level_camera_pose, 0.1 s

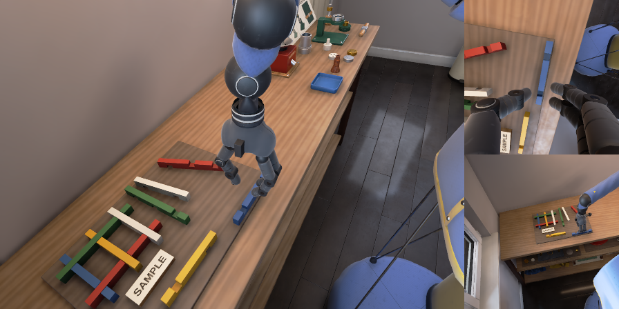R -9 486 389, -5 100 -4, 91 3 -42, 34, tips 0 -31 176, 15 26 178, -15 26 178. Camera 590, -7 71 70, 100 9 0
R498622347495600496591503458034t500500500i500500500m500500500

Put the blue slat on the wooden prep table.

R498623351499600500586501450019t500512497i500492498m500492498
